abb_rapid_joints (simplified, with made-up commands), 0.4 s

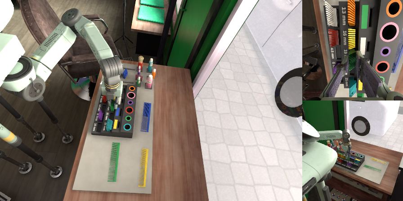R joints -70 109 72 125 64 93 -149, 588 16 91, 0 0 -100, 100 1 0, 17. Torso joints 608. Base. Camera 683 -438 798, 11 57 -81, 99 4 16
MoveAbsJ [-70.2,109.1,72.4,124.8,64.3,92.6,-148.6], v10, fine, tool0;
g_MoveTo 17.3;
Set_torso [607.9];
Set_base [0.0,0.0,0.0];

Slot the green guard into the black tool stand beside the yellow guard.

MoveAbsJ [-70.1,109.0,72.5,124.9,64.4,92.5,-148.7], v10, fine, tool0;
g_MoveTo 27.5;
Set_base [-0.1,0.2,0.0];
